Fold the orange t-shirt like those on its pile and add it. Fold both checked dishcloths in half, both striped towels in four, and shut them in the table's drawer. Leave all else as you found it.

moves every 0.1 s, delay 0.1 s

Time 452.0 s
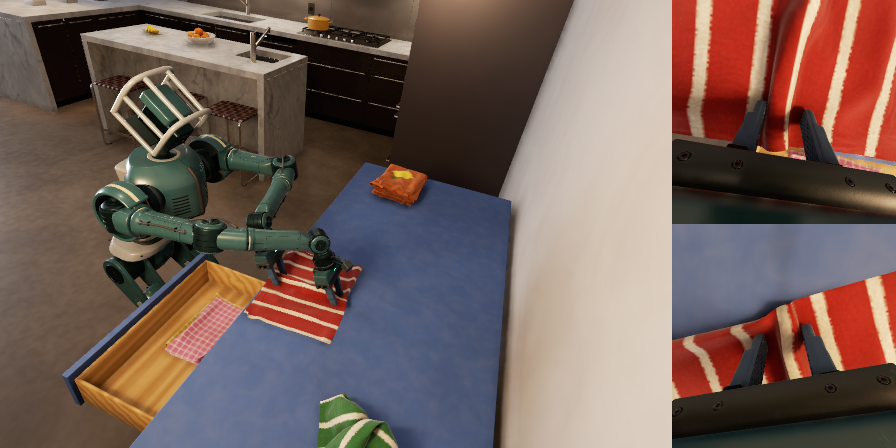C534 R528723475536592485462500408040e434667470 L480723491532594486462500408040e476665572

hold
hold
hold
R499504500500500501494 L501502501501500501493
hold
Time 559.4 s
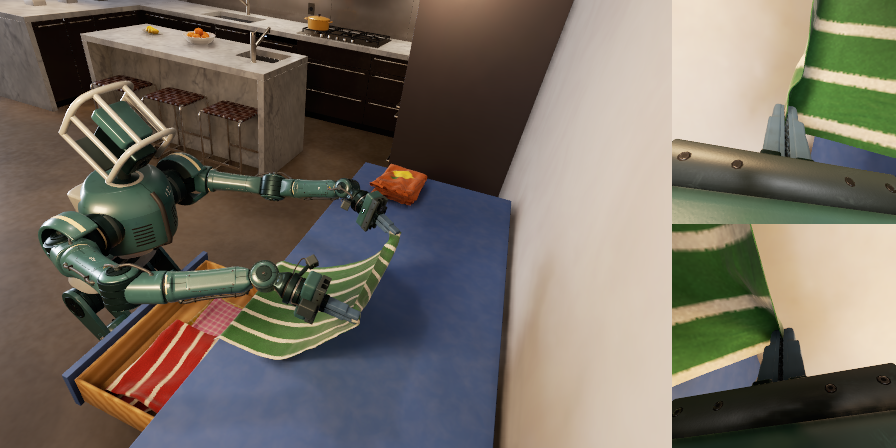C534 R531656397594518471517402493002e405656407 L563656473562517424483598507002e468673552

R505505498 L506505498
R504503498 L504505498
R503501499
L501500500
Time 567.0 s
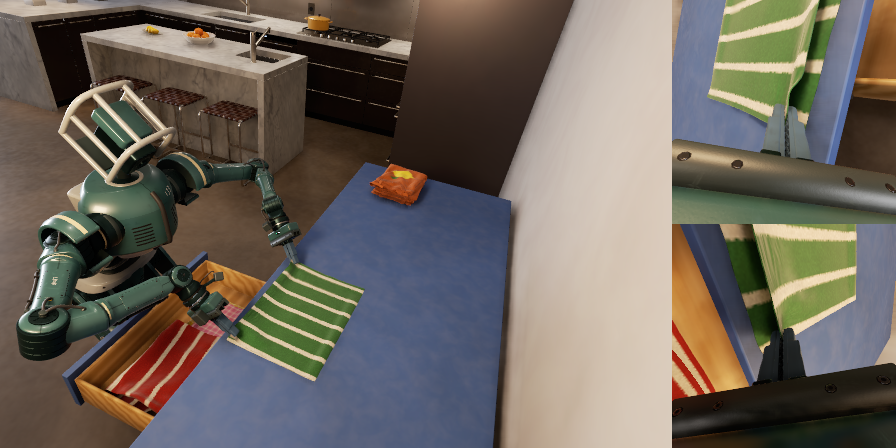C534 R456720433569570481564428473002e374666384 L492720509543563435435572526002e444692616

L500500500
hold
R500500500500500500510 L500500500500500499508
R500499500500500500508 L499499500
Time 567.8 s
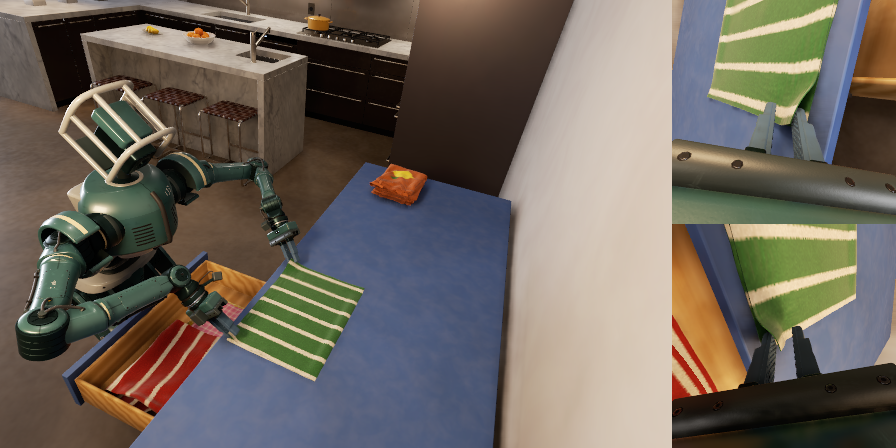C534 R455720433569569481564428473020e374666383 L491720509543563435436572526020e444691616

L499499500
R495499502 L494499502
R489499504 L489499505
R487498504 L487499506
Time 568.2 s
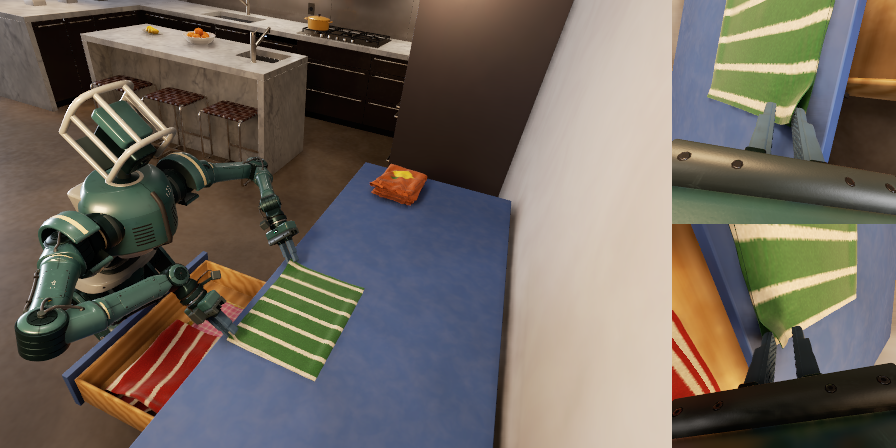C534 R454720434569569481564428473020e374666383 L489719510543562435436572527020e443691617

R487499504 L488499506
R487499505 L488499506
R488497505500500500508 L488497506500500501508
R492489504501500502500 L490489503501500502500
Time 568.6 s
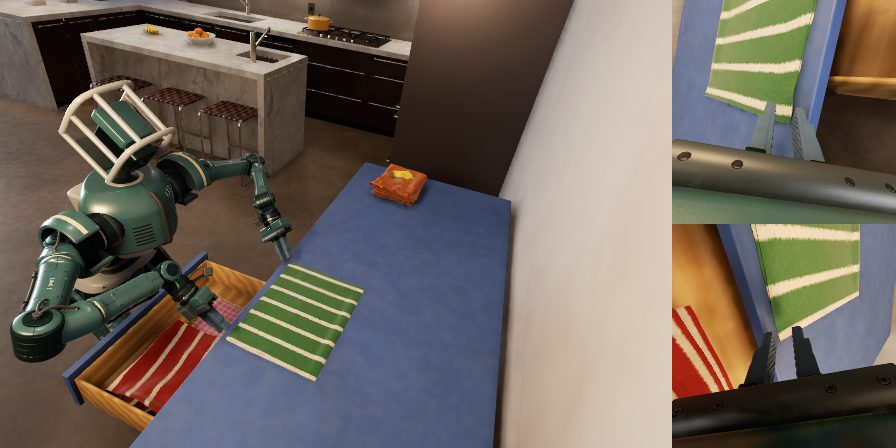C534 R448719436569569481564428473021e372667383 L484719513543562435436572526021e440688620

R496480503501500503510 L493480500501500503510
R498475503501500504500 L494475499501500504500
R499476503502500504500 L494477499502500504500
R500485502501500503500 L496486499501500503500
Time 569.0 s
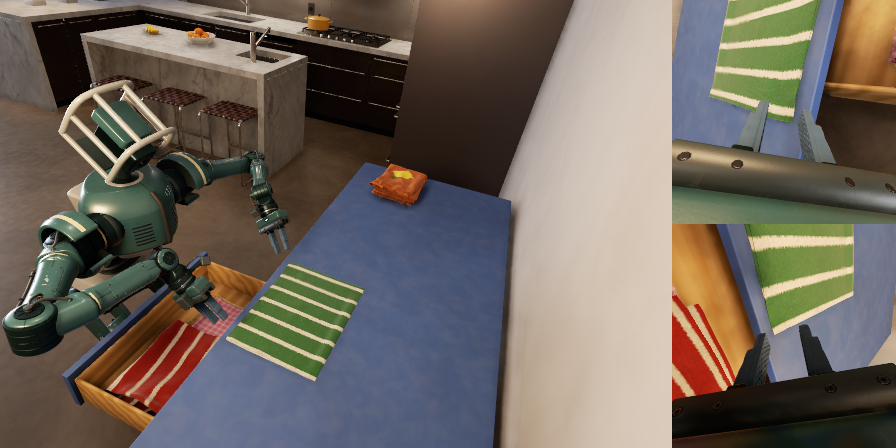C534 R446710438566573482567432472035e371662383 L480710513540566436432568528035e440686621

hold
R500500500
hold
hold
B500504500
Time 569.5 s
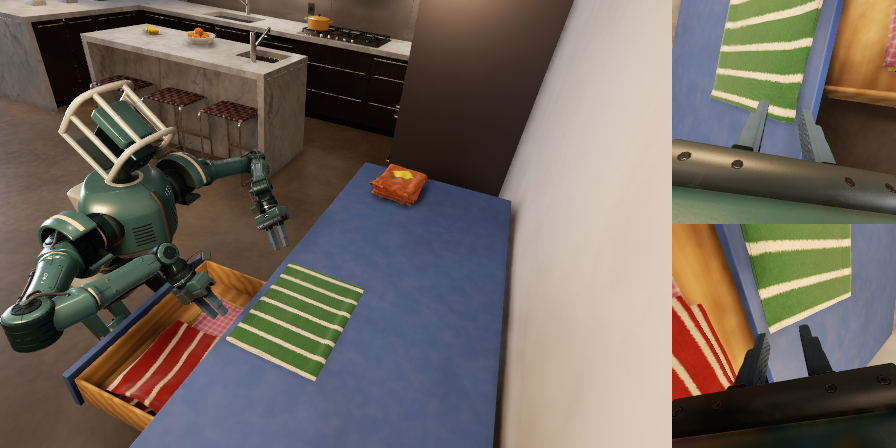C534 R446708438565574482569433472035e371660383 L480708513539567437431567528035e441685620

B500512500
B500520500
B500526501
B500529501
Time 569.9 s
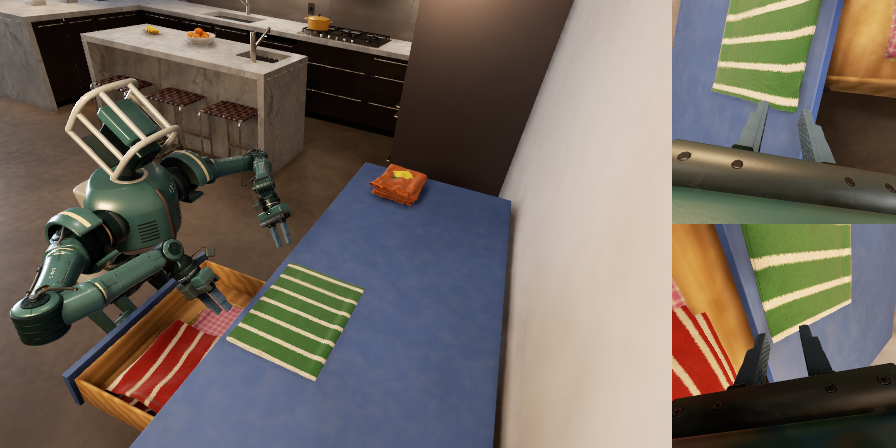C534 R448708443565574482569433472035e373660387 L482708519539567437431567528035e443685624

B500529500
B500526500
B500521500
B500514500
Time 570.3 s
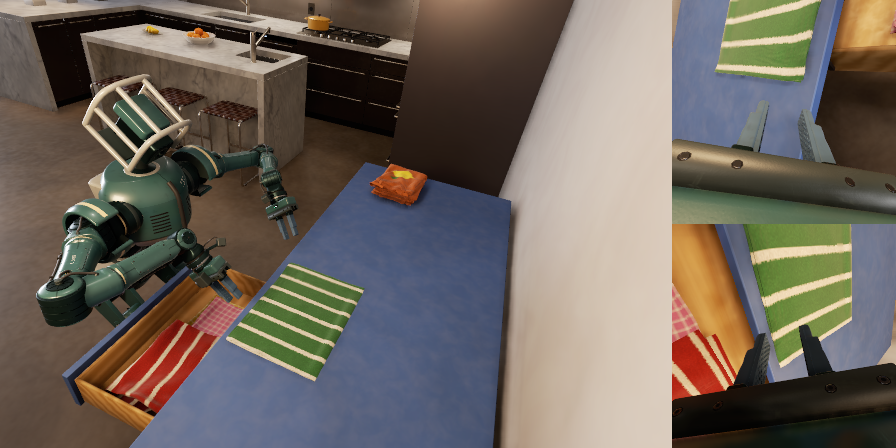C534 R453708455565574482569433472035e378660399 L487708531539567437431567528035e447685636

hold
hold
hold
hold
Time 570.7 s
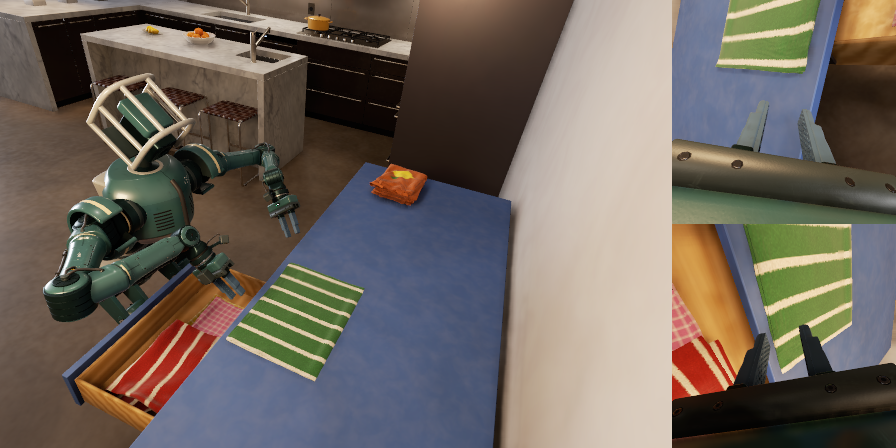C534 R454708457565574482569433472035e379660402 L488708532539567437431567528035e449685639

hold
hold
R504499497501502500500 L499498498500498502500
R509497494503505500503 L499497496499495503503
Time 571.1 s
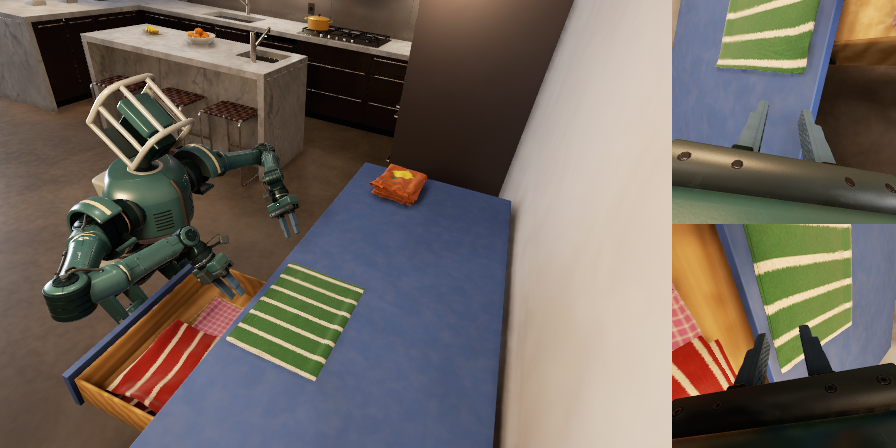C534 R454708457565574482569433472035e379660402 L488708532539567437431566528035e449685639

R513497492505506501500 L498496494499493504500
R516496491505507501503 L497495492499492506505
R519496490506509501500 L497494490499490507500
R521496489507511501503 L497495489499488508503
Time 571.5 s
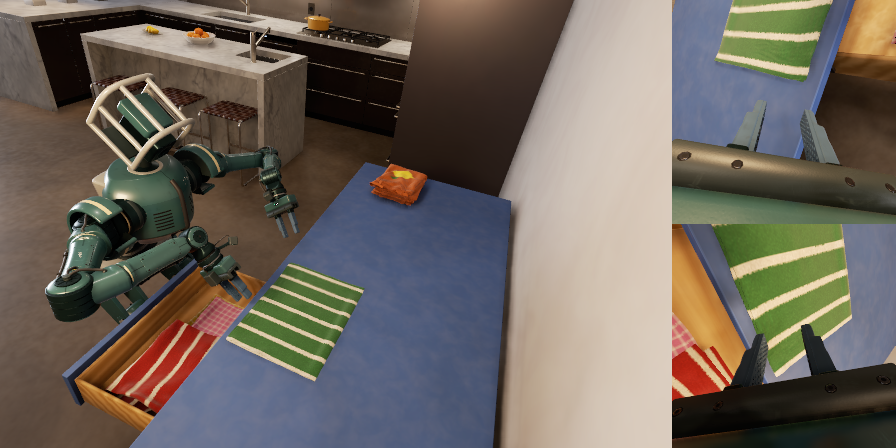C534 R460706453562576481566436460039e380660403 L486706529540569440423561519041e453687635

R524496489508512500500 L496495487499487508500
R526496489509513500503 L496495485499486509503
R527497489509514501500 L496496483499485510500
R527498490509514501503e516497509 L496497481498485511503
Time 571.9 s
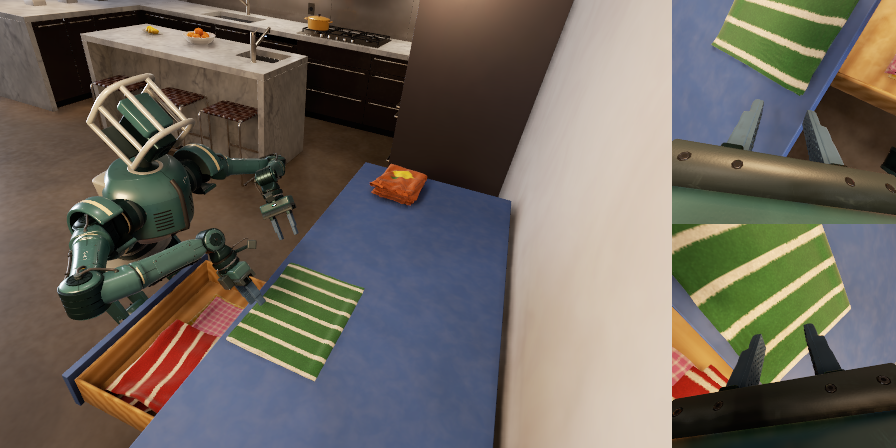C534 R471704448558579480557443440045e385661405 L484703523542574448413550501047e461689624

R527499492509514501500 L496498481498485511500
R526499493509514501503 L495498481499485510504
R525499495510515501500 L495499480499485510500
R524500496510515501503 L495500479498485510500
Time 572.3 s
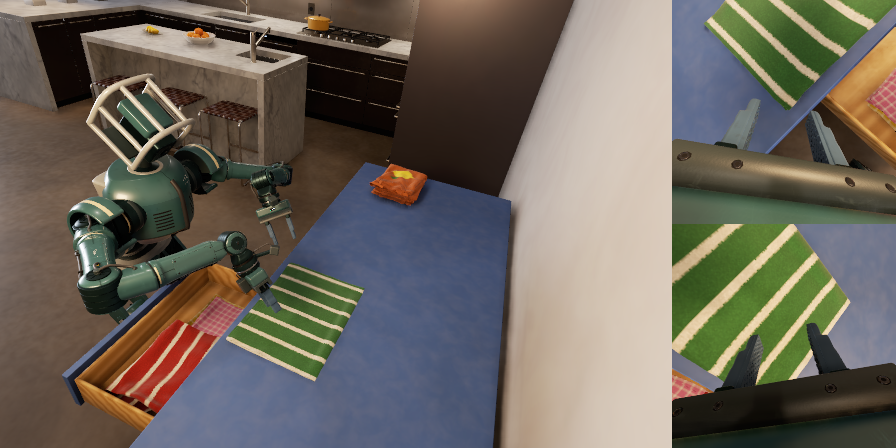C534 R483704444552583479542454422051e393660409 L482702515540580456408535480054e470690608

R523501497509514501500 L495500479498484510500
R523500498509514501503 L496501478498484509505
R522501500509514500500 L496502477498484507500e507494467
R522502501508515500500 L496503476499483506500e507484469
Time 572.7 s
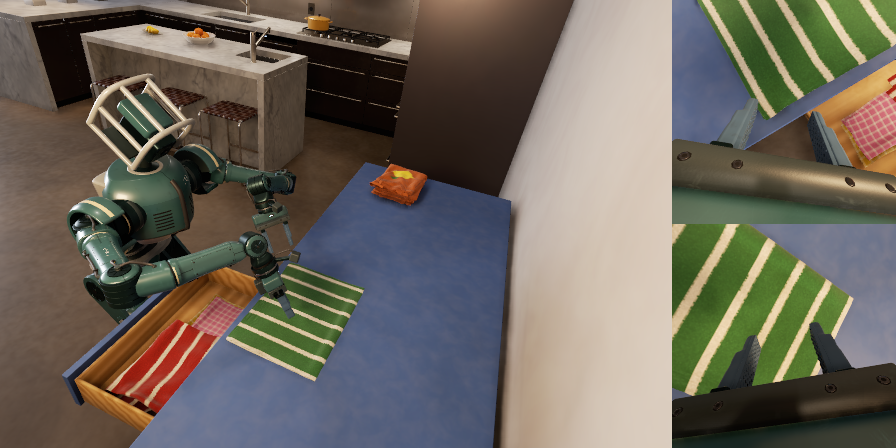C534 R493704442546587481523467408057e401661414 L480703505538585464412521457059e474690593

R522504502508515500500 L497505476499483506500e506479472
R522505504508515500506 L497507475498482506505e504483471
R522507506508515500500 L497508473498482506500e502486469
R523509508507515500500 L497509472499483506500e500490467
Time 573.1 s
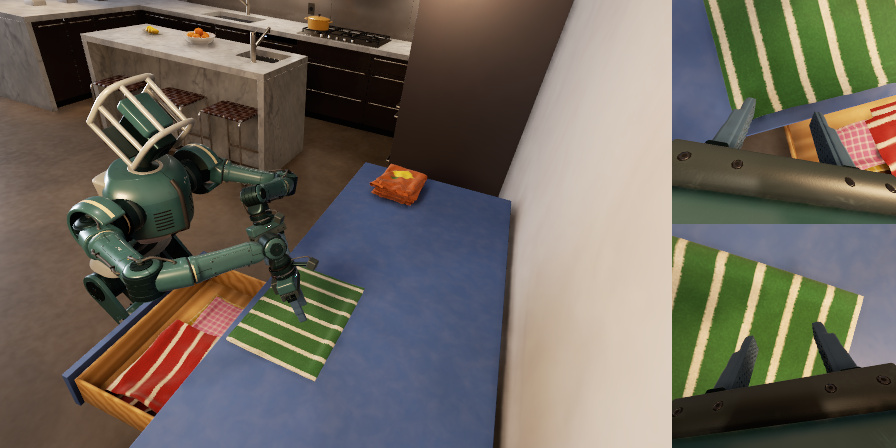C534 R503706444542589482501480402063e410663421 L478706494538589473425512434064e476683579

R523510509507515500500 L497510473499483506500e498496468
R521511510507514501504 L497511473498484506504
R518510510507512500500 L498510474498486505500
R516510510506511500500 L498510477499487504500
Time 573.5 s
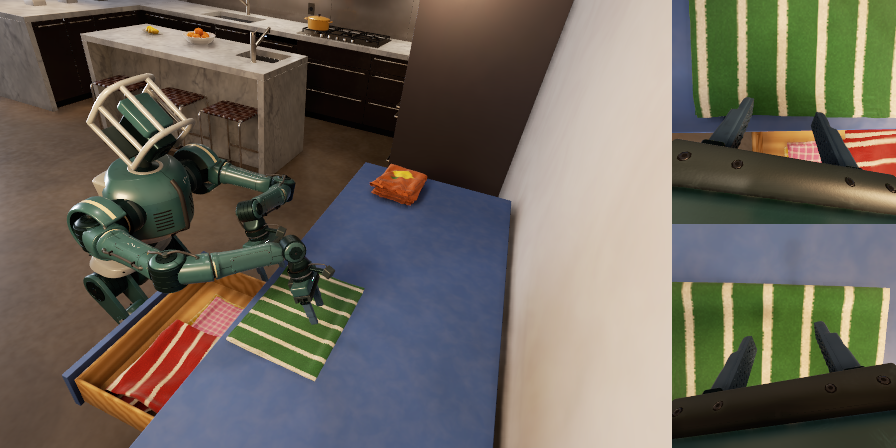C534 R513710447537591483479491403067e419666432 L476710482535592481443505418068e474681564

R514509509505510500500 L498509480499488504500
R513508509504509500500 L498509482499490503500
R510506507503507500500 L499507485499493502500
R507505505503505500503 L499505489499495502503
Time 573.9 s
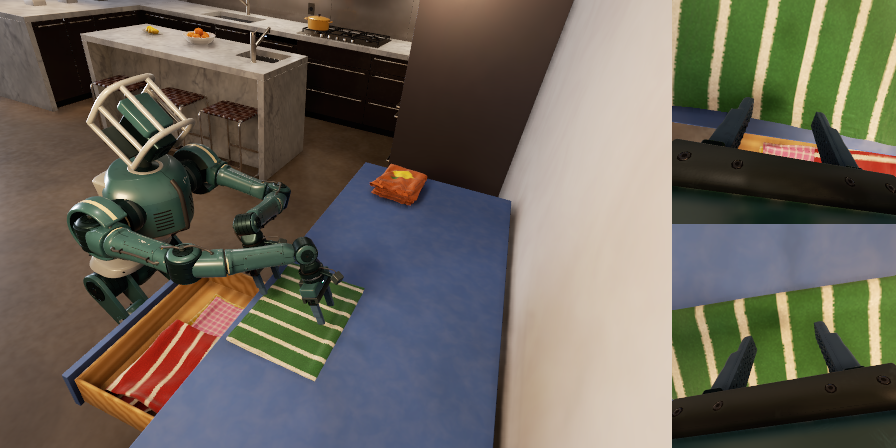C534 R519714451535593485465498406067e425668442 L475714473533594486458501409068e471682553

R504503503 L499503494499497501500
L500501498500499500500
hold
hold
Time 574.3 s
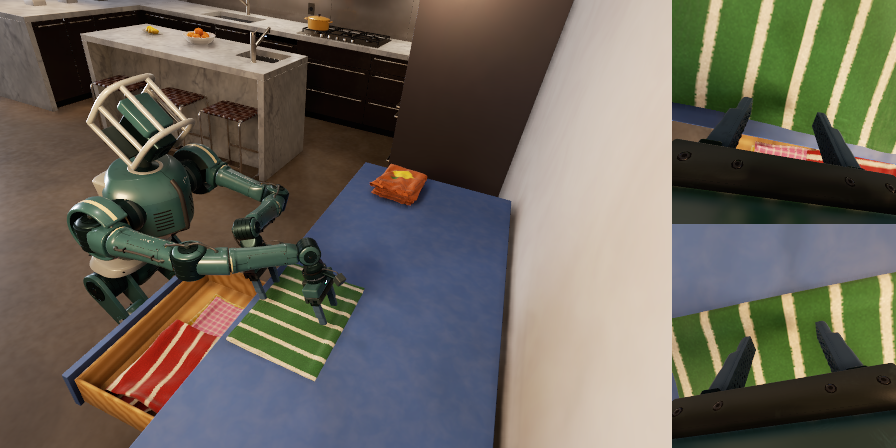C534 R520715452534593486462500407070e427669447 L475715471532594487462500408071e470683550

hold
L500500500
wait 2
R501505501 L499505498
R501510503 L499510497
R501514503 L500514498
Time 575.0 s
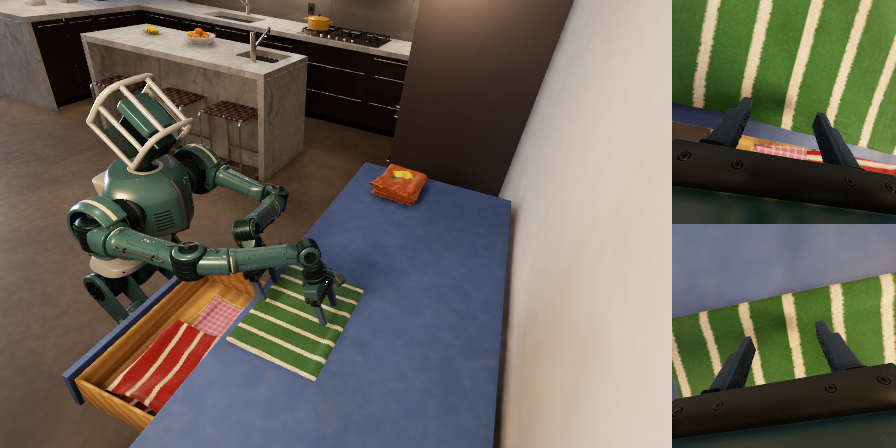C534 R521717453534593486462500407070e427669447 L474717471532594487462500408071e469683550

R501515501 L500515499
R500514500 L499514499
R500512500 L499511500
R500506500 L500506500
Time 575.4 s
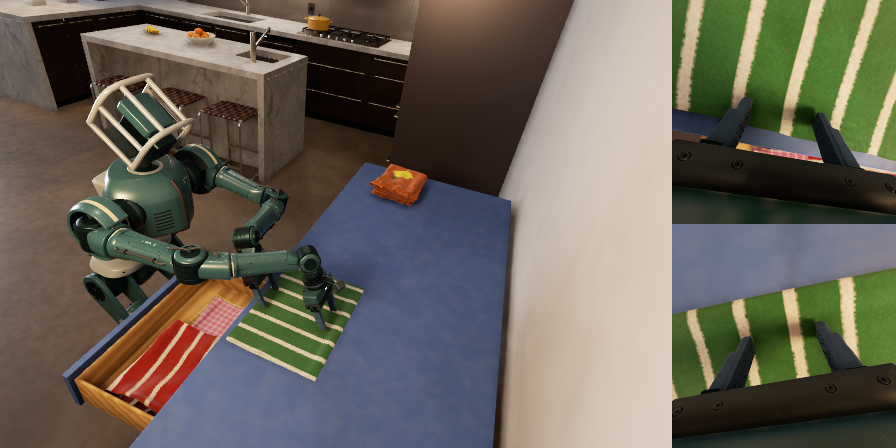C534 R521723453534593486462500407070e428673447 L474723470532594487462500408071e469686550

R500503500500501500497
R500503500 L500502500500500501497
R500503500500500500500 L500502500500500501496
hold
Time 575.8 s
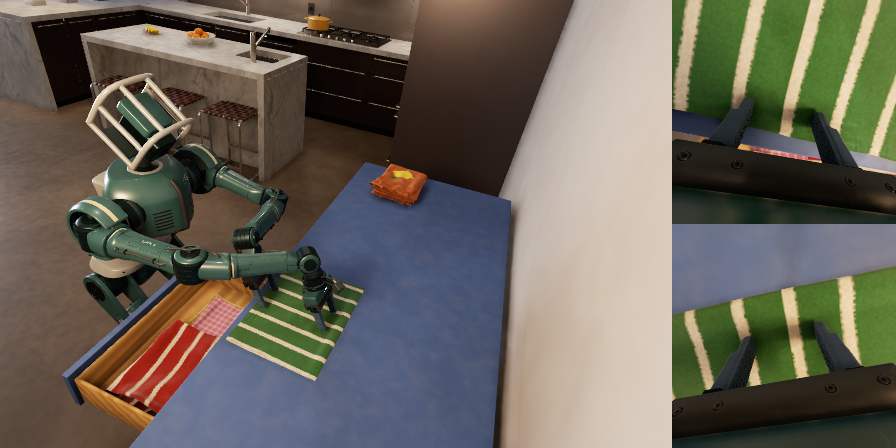C534 R521723453535593486461500408068e428673447 L474723470532594487462500408067e469687550

L500502500500500500503
hold
R500503500500500501503
hold
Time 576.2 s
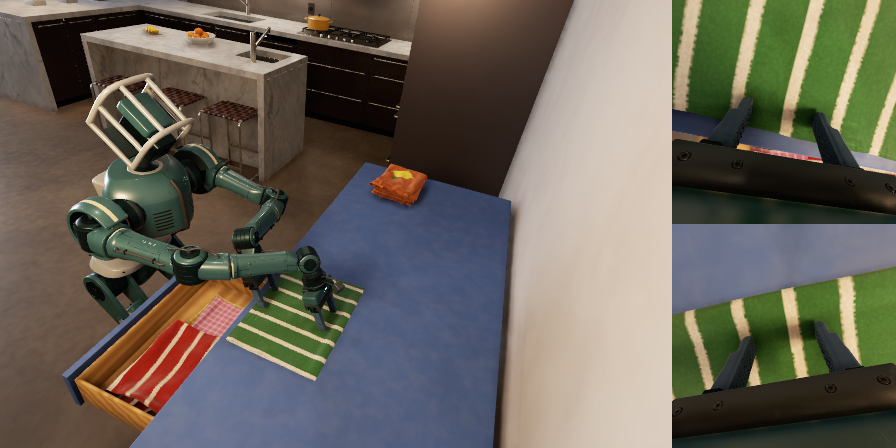C534 R521723453535593485462500408068e427673447 L474723470532594486462499408070e469687550

hold
R500503500500500500493 L501502500501500500494
hold
hold
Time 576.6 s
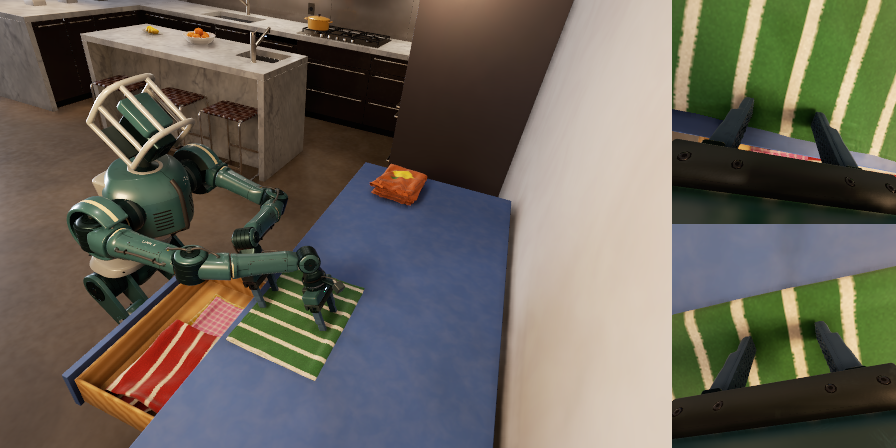C534 R521723453535593485462500408065e428673447 L474723470532594487462500408064e469687550

hold
R500503500500500500494 L500502501500500500494
hold
L501502500
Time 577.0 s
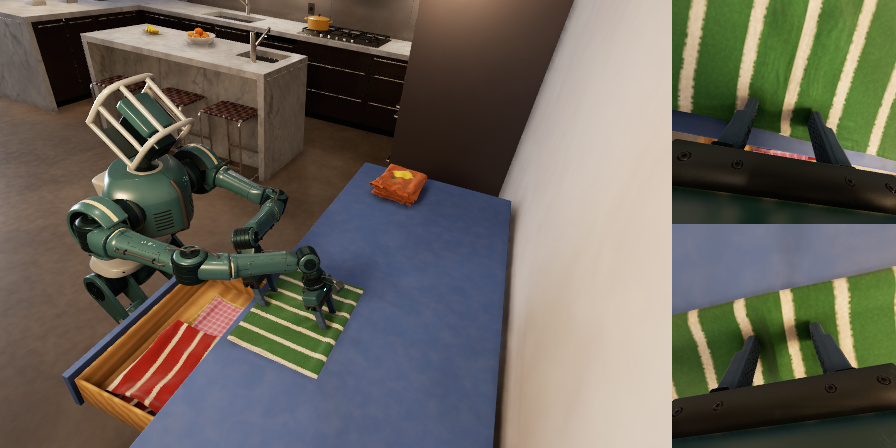C534 R521723453535592485462500408058e427673447 L474723470532594486462500408058e469687550

hold
hold
R500503499501500501495 L501502500501500501495
hold
L500502500500500500500
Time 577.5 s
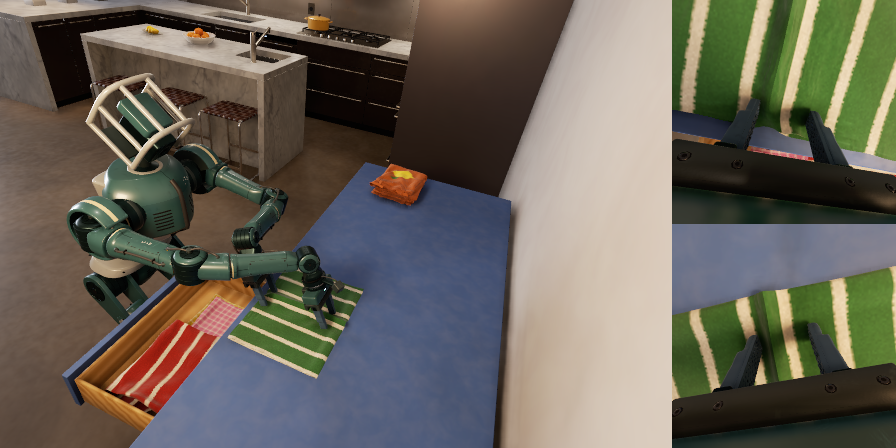C534 R521723453535593486462500408053e427673447 L474723470532594487462500408053e469687550

hold
hold
R500502500500500500494 L500502500501500500494
hold
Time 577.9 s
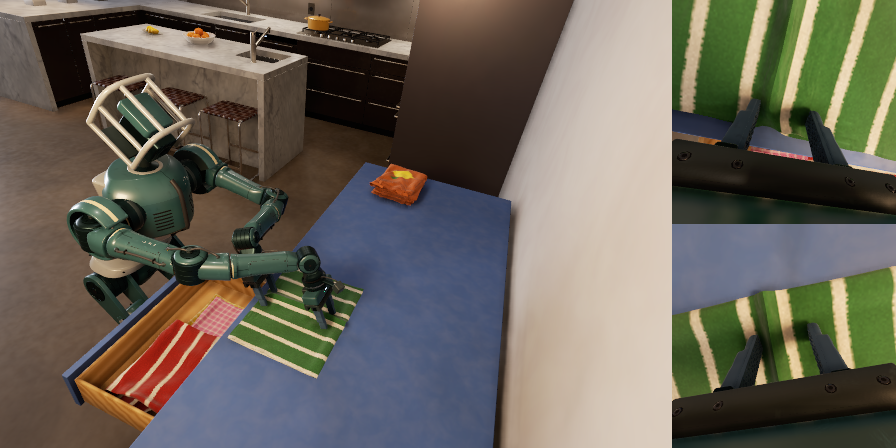C534 R521723453535593486462500408053e427673447 L474723470532594486462500408053e469687550

hold
L501502501500500501500
R500502500500500501495 L501502500500500501495
hold
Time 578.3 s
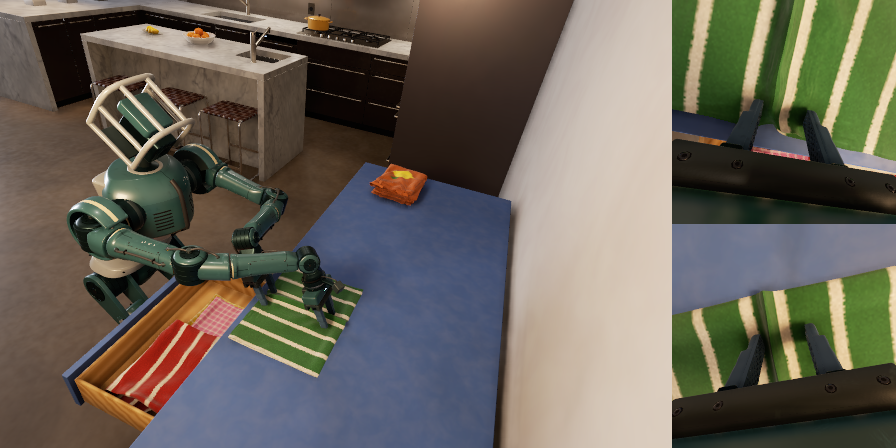C534 R521723453535593486462500408047e427673446 L474723470532594487462500408048e469687550

L500502500
hold
R501502500500500500494 L500502500500500500493
hold
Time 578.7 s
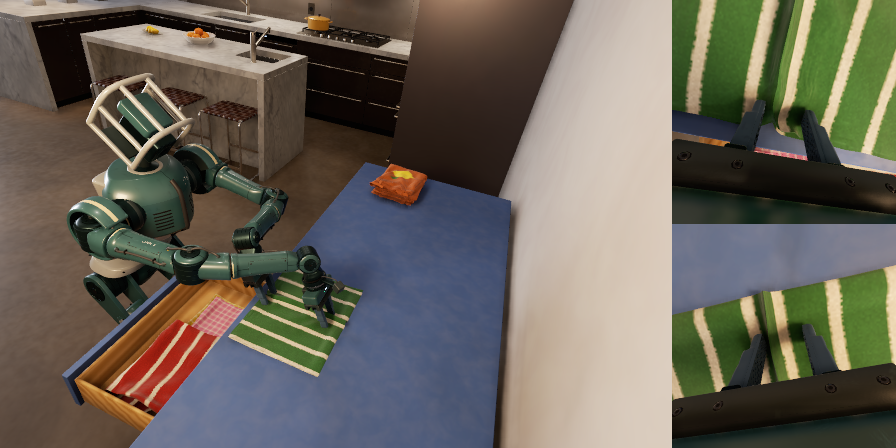C534 R521723453534593485462500408042e428673447 L474723470532594487462500408043e469687550

R500502500
hold
hold
R500502500500500500495 L500502500500500500495
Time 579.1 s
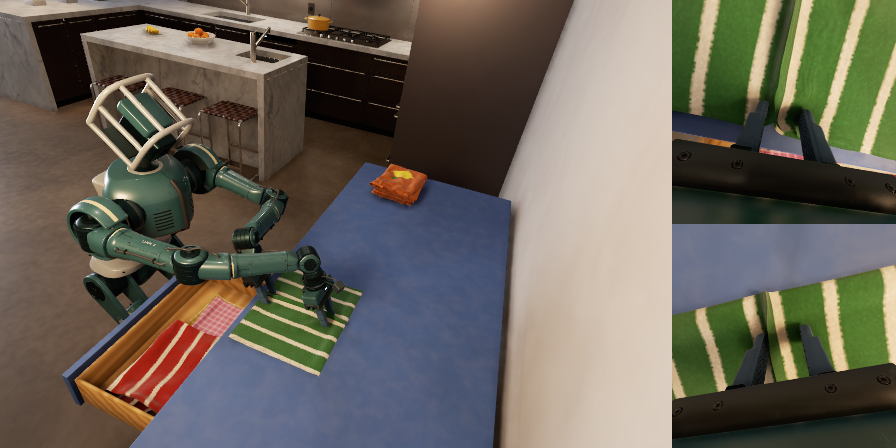C534 R521723453535593485462500408037e428673447 L474723470532594487462500408036e469687550

hold
hold
hold
R500502499501500500494 L500502500500500501494
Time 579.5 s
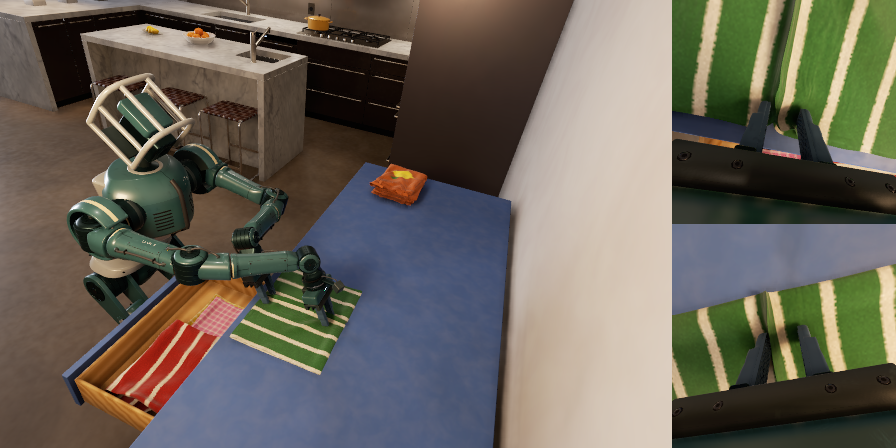C534 R521723453535593485462500408032e427673447 L474723470532594487462500408032e469687550

hold
hold
hold
R500502500500500501494 L501502500500500500494
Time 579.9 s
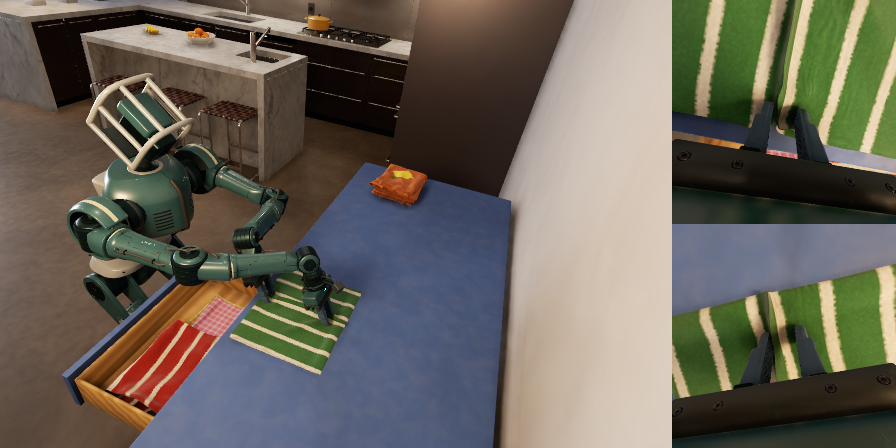C534 R521723453535593486462501408026e427673446 L474723470532594487462500408026e469687550

hold
L500501500
hold
R500502499500500500494 L500502500500500500494
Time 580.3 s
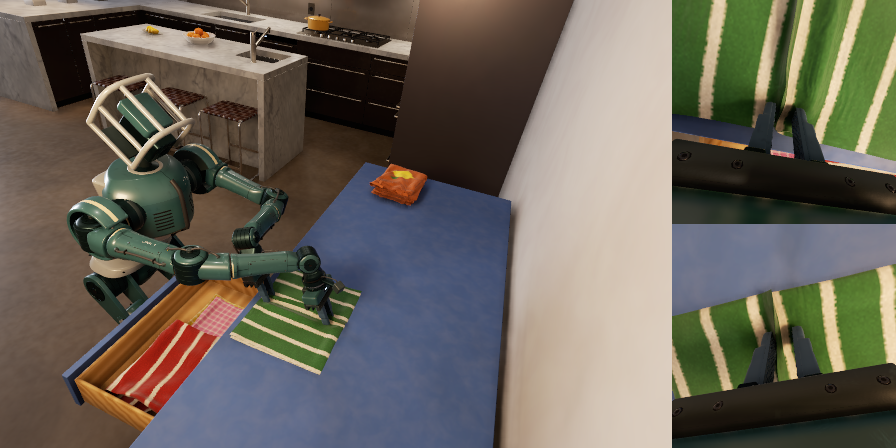C534 R521723453535593486462500408021e428673447 L474723470532594487462500408021e469687550

hold
hold
hold
R500502499500500500494 L500501500501500501493
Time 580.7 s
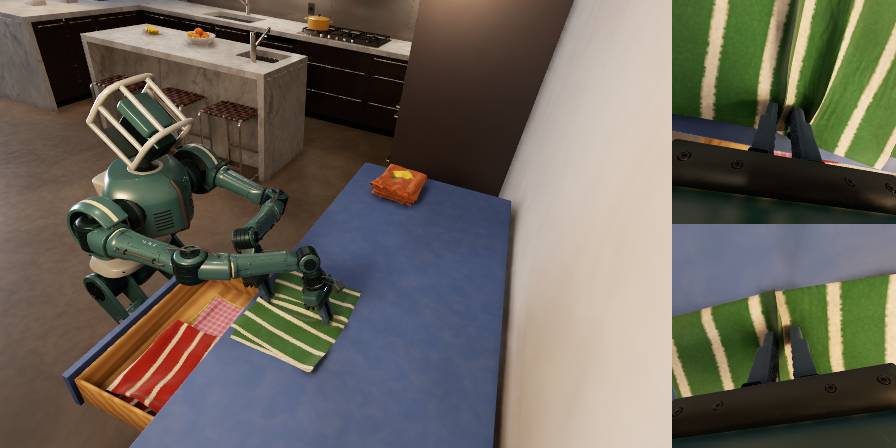C534 R521723453535593486462500408016e427673447 L474723470532594487462500407017e469687550

hold
R501501499500500500496 L500500499500500500497
R501500499
L500499500500501500495
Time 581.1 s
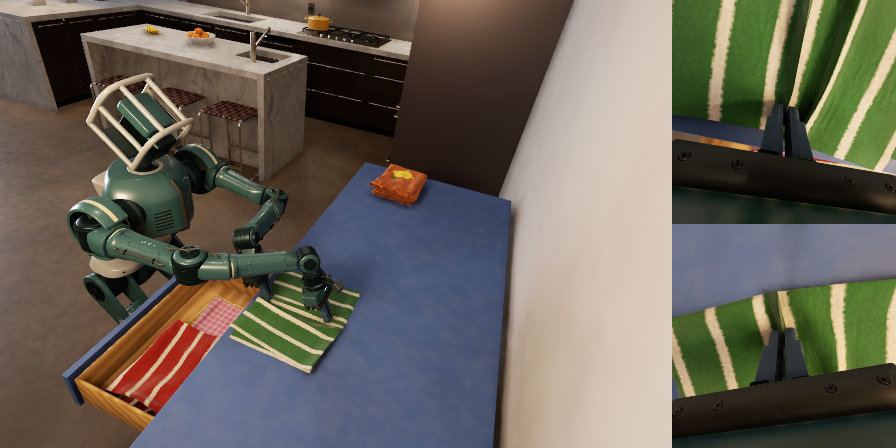C534 R521723453535593486462500408005e427673447 L474723470532594487462500407005e469686550

R500499499
L500499500
hold
hold
hold
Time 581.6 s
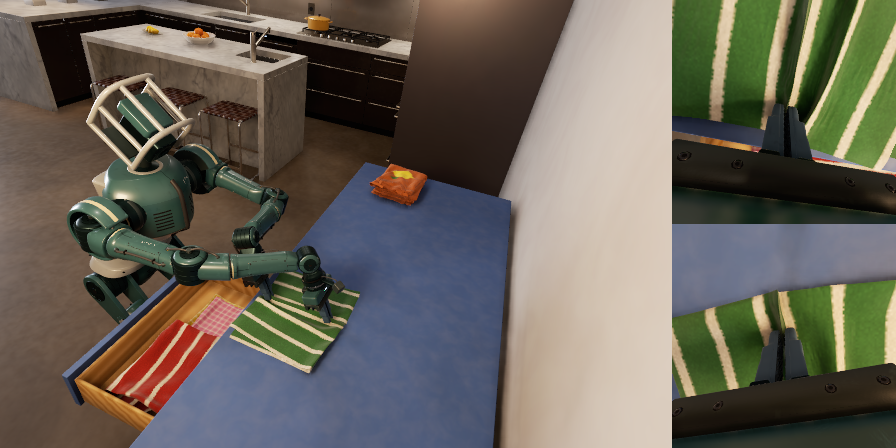C534 R521723453535593486462500408005e427673446 L474723470532594487462500408004e469686550

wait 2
R500498500 L500499499
R500495500 L499497499
R499492499 L499495498
R499491498 L499494497
R499490498 L499493497
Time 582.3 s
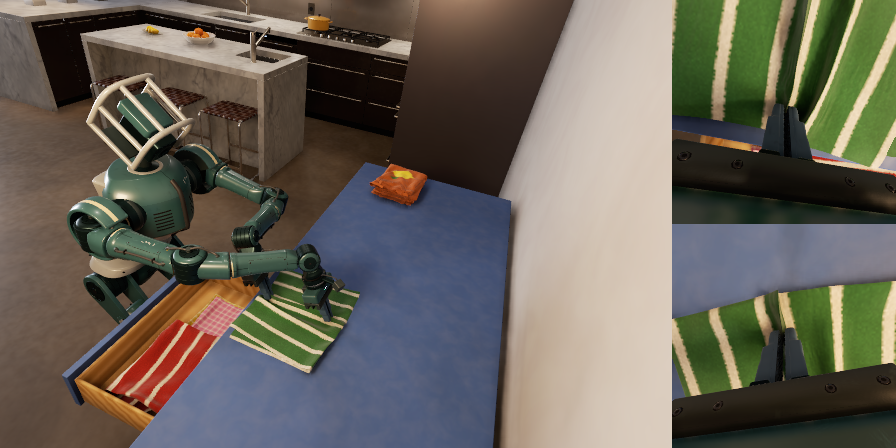C534 R521721453535593486462500408005e427672446 L474721470532594487462500408004e469686550

R499490499 L499493497
R498490499 L499493497
R498490499 L499493497
R499490499 L499493498
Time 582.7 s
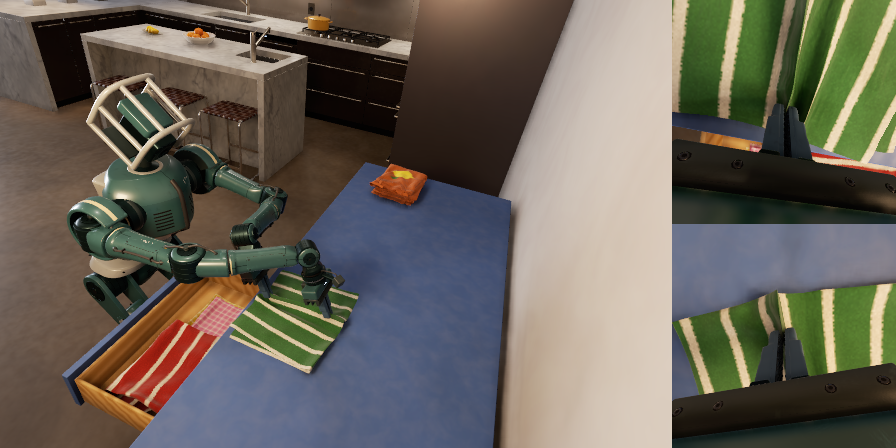C534 R520716452535593486462500408005e427670445 L474718468532594487461500408004e468684548

R499490499 L499494498
R499492499 L499495498
R500494499 L499496498
R500497499 L500498499
